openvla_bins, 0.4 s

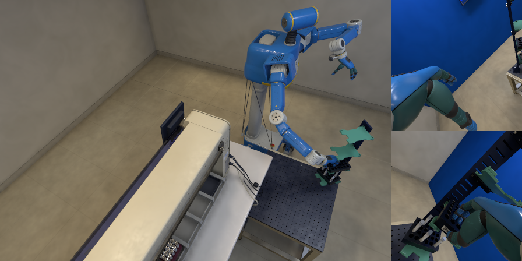R 854 223 1527, 37 58 73, 92 -35 -19, 30, tips 15 27 123, 24 72 126, 6 72 125. L 997 -370 1617, 9 65 76, -83 -37 41, 96, tips 15 12 123, 21 -106 124, 4 -106 125. Base. Camera 1693, -9 -65 -76

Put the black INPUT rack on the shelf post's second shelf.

127 122 121 128 128 128 81 128 127 128 128 128 128 128 127 128 128 128 128 128 128 128 255 128 128 128 128 128 128 128 128 128 128 128 128
